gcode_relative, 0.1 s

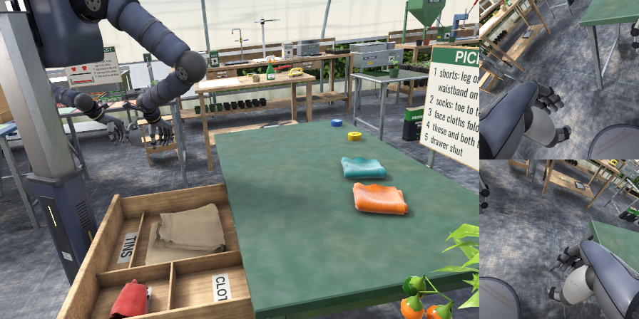R 254 -148 900, -9 16 -98, 99 12 -7, 34, tips 15 22 124, 21 71 126, 4 71 125, -13 72 121, -27 74 109. L 253 64 900, -8 -15 -99, -99 9 7, 34, tips 15 -22 124, 21 -71 125, 4 -72 125, -13 -72 122, -27 -73 109. Base. Camera -727 -1024 1317, 82 42 -38, 42 -90 -9

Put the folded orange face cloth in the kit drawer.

T1 G91 G1 X0.0 Y0.0 Z0.0 A0.0 B0.0 C0.0 S33.9
T2 G91 G1 X0.0 Y0.0 Z0.0 A0.0 B0.0 C0.0 S34.3
M100 (base) 9.2 -0.2 -3.6
